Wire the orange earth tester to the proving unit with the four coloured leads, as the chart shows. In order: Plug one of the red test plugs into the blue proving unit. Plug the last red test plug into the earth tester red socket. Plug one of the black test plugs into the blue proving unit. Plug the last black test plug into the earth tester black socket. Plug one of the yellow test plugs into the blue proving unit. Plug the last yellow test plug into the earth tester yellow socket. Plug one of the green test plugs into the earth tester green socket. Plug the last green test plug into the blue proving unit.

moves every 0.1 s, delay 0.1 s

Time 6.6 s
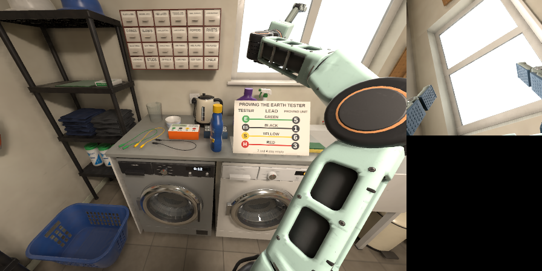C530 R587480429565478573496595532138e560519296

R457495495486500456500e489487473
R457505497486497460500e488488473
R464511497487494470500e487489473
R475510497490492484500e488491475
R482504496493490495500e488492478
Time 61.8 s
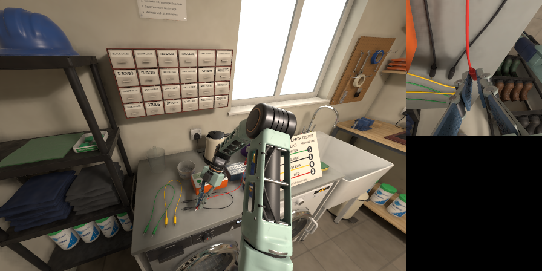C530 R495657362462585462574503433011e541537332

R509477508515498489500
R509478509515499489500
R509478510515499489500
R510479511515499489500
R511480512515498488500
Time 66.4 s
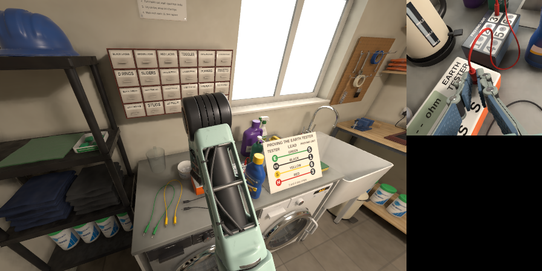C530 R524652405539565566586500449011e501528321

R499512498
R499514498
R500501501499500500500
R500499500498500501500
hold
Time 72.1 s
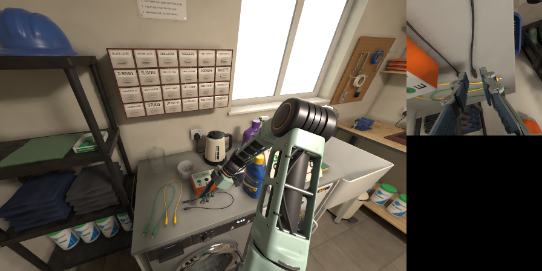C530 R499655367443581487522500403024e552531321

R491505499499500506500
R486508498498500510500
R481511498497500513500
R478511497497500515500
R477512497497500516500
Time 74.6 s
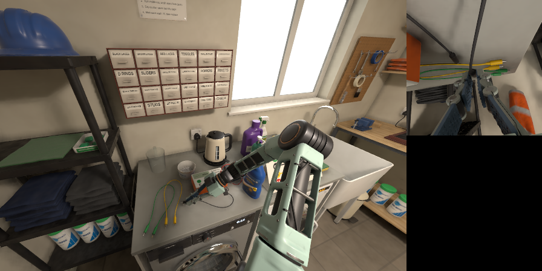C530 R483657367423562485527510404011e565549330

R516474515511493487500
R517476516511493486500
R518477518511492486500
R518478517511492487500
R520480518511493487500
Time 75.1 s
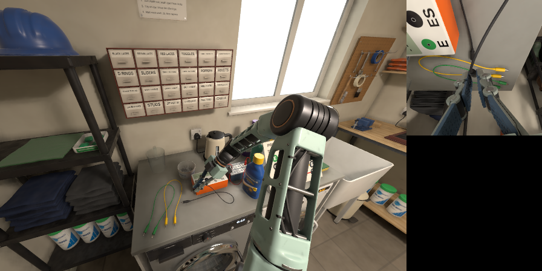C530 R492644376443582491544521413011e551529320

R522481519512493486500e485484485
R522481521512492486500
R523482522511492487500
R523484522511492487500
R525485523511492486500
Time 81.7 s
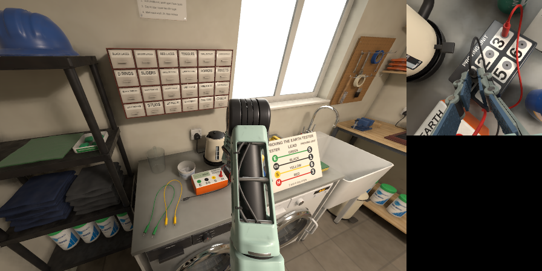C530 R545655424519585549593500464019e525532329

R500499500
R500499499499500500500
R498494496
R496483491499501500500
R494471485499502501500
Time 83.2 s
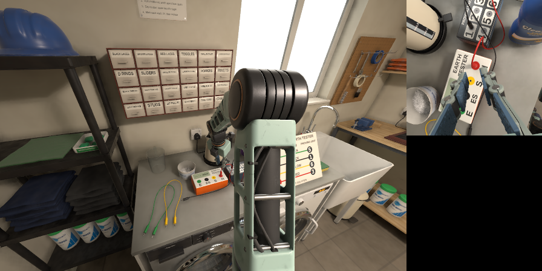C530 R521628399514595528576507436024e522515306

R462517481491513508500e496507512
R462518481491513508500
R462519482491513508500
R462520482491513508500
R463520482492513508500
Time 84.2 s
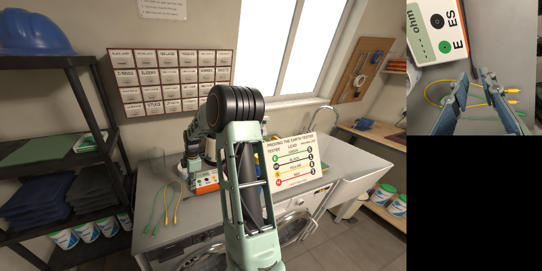C530 R483646380495600496540499408024e514523319

hold
hold
R499507500498500506500
R497514499495499511500
R497519500493499515500
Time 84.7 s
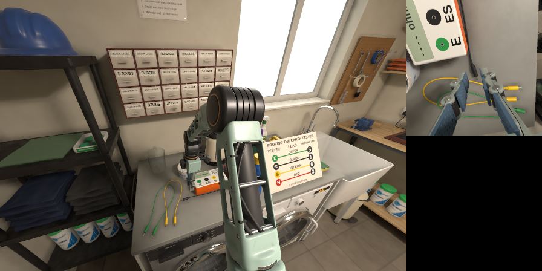C530 R482647380491599495539499408024e516524320

R495521500493499517500
R495520500493499518500
R495520499493499518500
R495523500494499517500e537533524
R494525499495500515500
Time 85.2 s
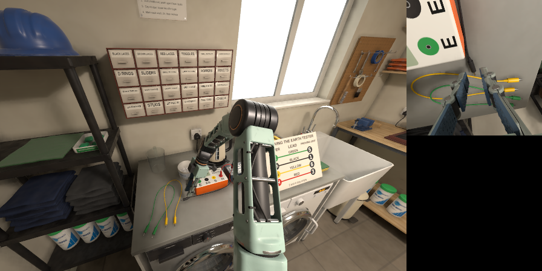C530 R480658380462591481541499409024e531536333

R495523499496500511500
R496519498498500506500
R497512498
hold
R500502500
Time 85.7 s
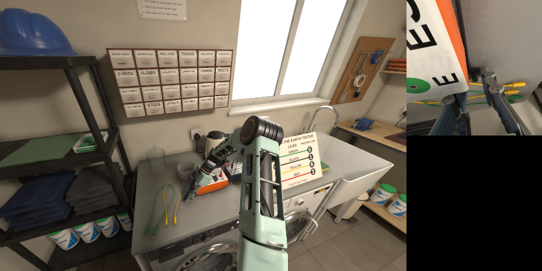C530 R477669379447581476542500409024e541549341

hold
R500502500500500500476
hold
hold
hold
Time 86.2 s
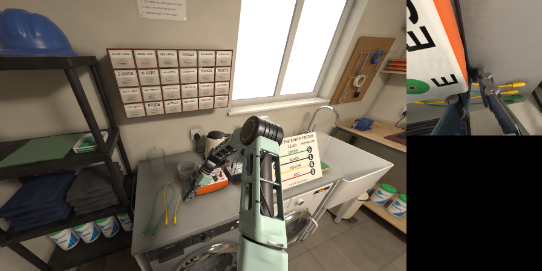C530 R477669379447581475542500409012e541550341

hold
hold
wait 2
R501484501504499497500
R503468502508498494500
R507461503510496490500
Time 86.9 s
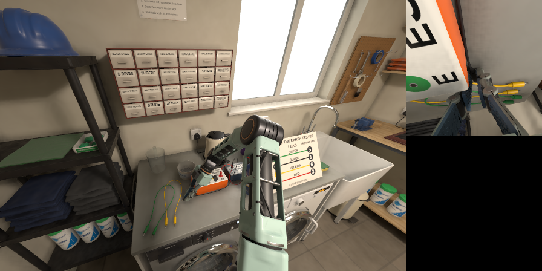C530 R477667379448582477542501409011e540547339

R512464505511495488500
R513468508511495487500
R514472508511495487500
R513475509512495486500
R514478508512495486500
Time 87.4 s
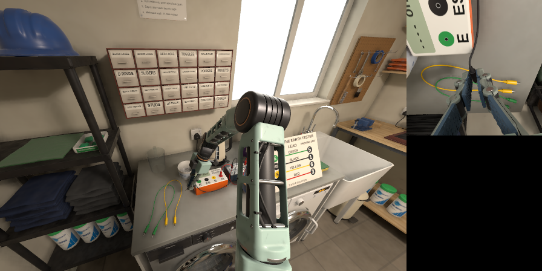C530 R483648382468595493551511415011e530527324

R513482508511495486500
R513485509511494486500
R512488509511494486500
R511490508511495486500
R511493508511495486500
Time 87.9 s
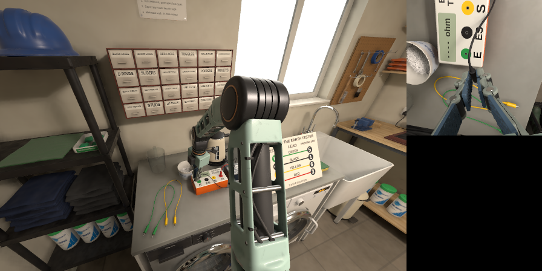C530 R491638387493599512563514423011e520518312

R510495508511495487500
R510497508511495487500
R509498508512495486500e484498491
R508500507512494486500
R507501506512494487500
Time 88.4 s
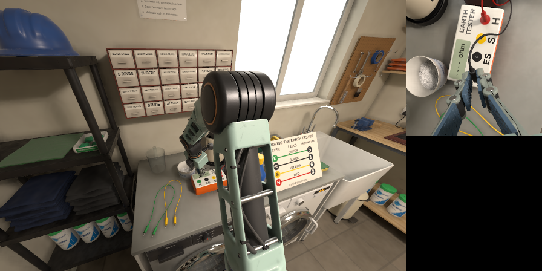C530 R497636392515593534573512433011e511515305

R506502505512495487500
R505503505512495487500
R504503504512495487500
R504504503512496486500
R504505502512496487500
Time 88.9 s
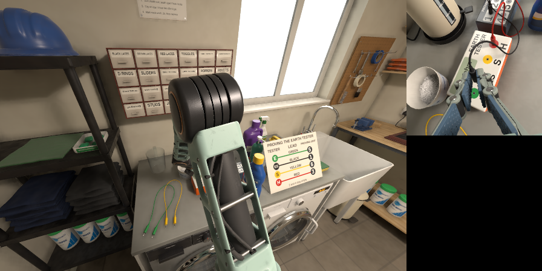C530 R500637395531577556582508443011e499517302

R502508502512496488500
R501514502510497490500
R500519501507498492500
R500513501503499496500
hold
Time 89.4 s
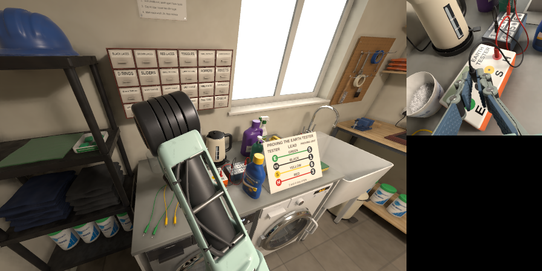C530 R501643396541557571586501449011e483526307

hold
hold
R500501500
R501502500500500499500
R501504500
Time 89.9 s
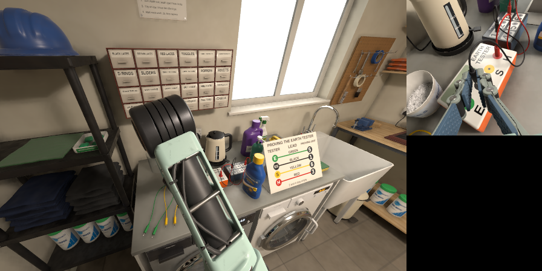C530 R501644396541556571586500450011e482526307

R501505500
R501504500
R501504500
R501504500
R501504501
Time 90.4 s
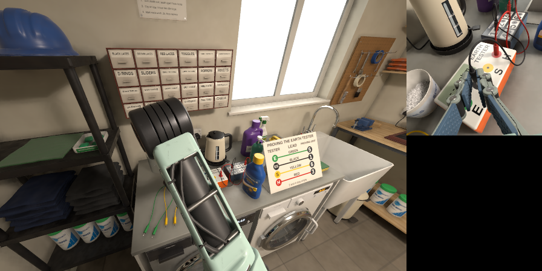C530 R501646396542556572586500450011e481528309

R501505501
R501505500
R500504500
R500503501
R501503502
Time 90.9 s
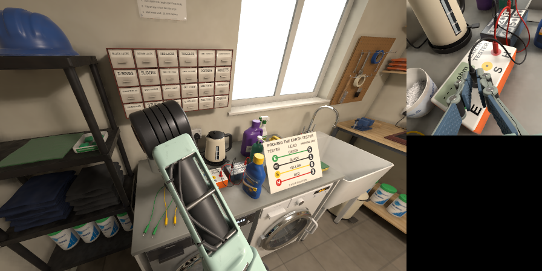C530 R502648396542556572586500450011e480530310

R501505502
R500506500
R499508499
R499510498
R499513498
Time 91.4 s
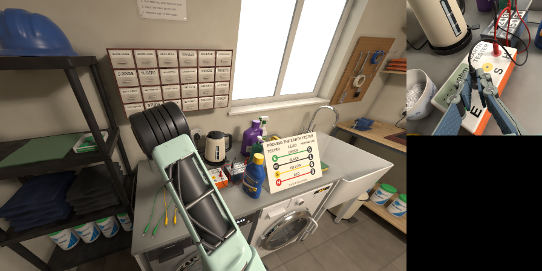C530 R502649397542554573586500450011e479531312

R498515498
R498514498
R500501501500500500500
hold
hold
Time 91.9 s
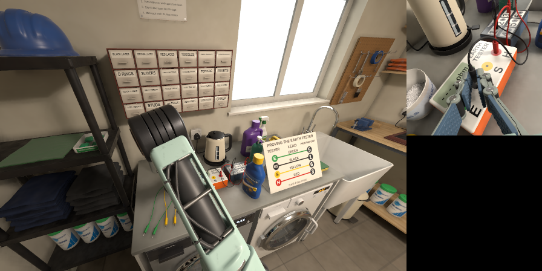C530 R502650397543553574586500449011e478532312

hold
hold
hold
R500499500
hold
R500499500
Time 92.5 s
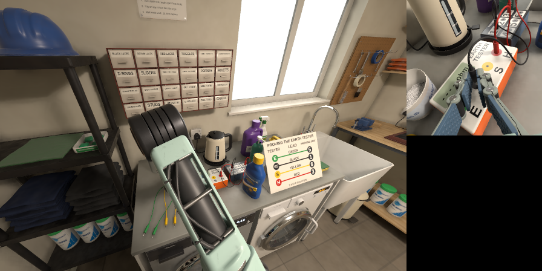C530 R502650397543553573586500449011e478532312

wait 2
R500499500
R500497500
R500496500
R499497500
hold
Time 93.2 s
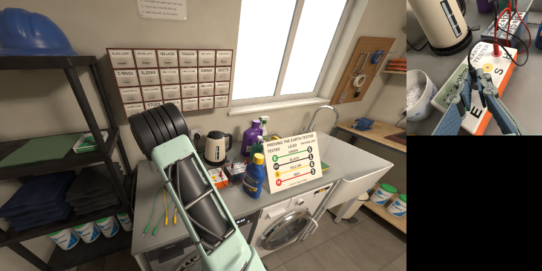C530 R502648397543553573586500449011e479531311

R499501500
R500503500
R500503500
R500503501
R500503501
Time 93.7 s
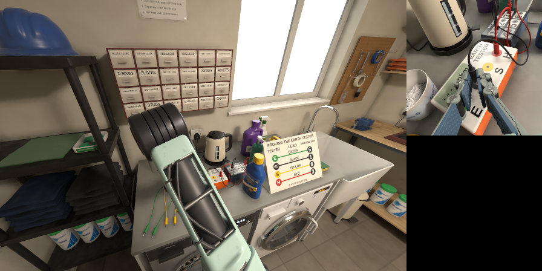C530 R502649397543553573586500449011e479532311

R500503500
R500503499
R500504499
R500505499
R500505499
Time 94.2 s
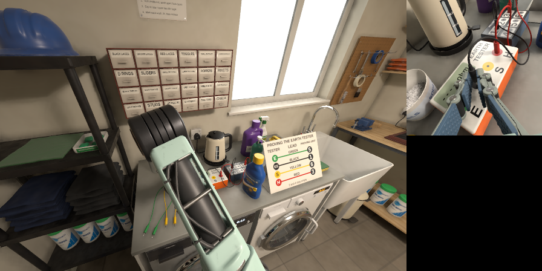C530 R502650398543552574586501449011e478533313

R499500500
R499498499
hold
hold
hold
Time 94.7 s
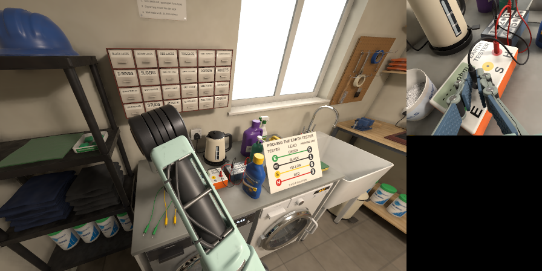C530 R502650397543553573586500449011e478532312

hold
R499500499
R499498499499500500500
R500498499
R502498500
R502500501
R501501501
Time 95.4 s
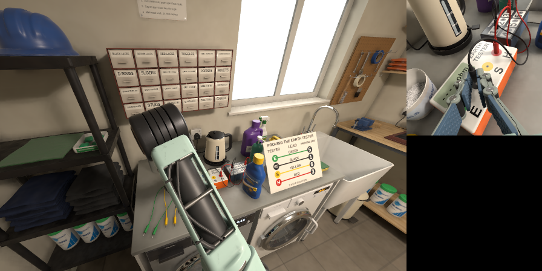C530 R502649397543554573586500449011e479532312

R500502501
R500503500
R500503500
R501504499
R501504499
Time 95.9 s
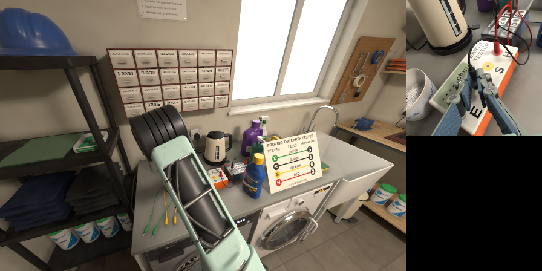C530 R502650398543553573586500450011e478533313

R501504499
R501504499
R501504499
hold
R500500500
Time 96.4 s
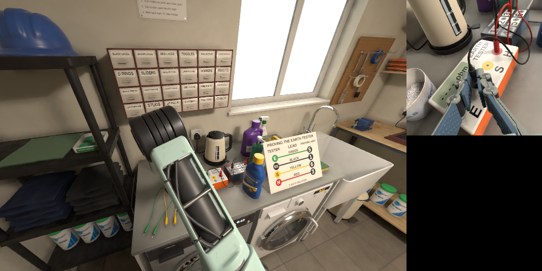C530 R502651398543553574586500450011e478533313

hold
hold
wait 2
R501500500500500500500
R501501499
R501504499
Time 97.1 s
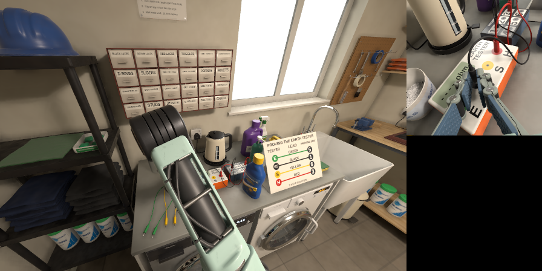C530 R502651398543553573586500450011e478533313

R501506499
R501508499
R501508499
R501511499
R500513499
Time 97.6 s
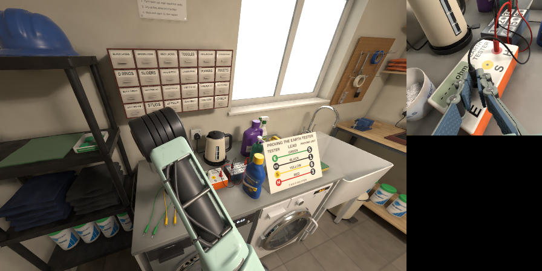C530 R502652398543552574586501450011e477534314

R501513499
R501500501498500500500
hold
hold
hold
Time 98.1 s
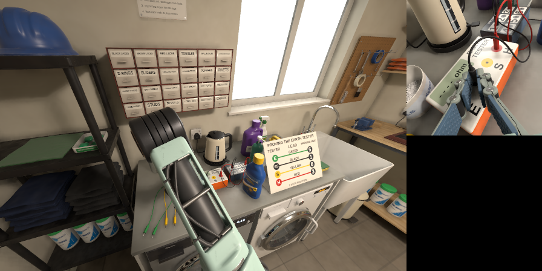C530 R502653397543553573586500450011e477534313

hold
hold
R501496500500500500500
hold
R502496500500501500500
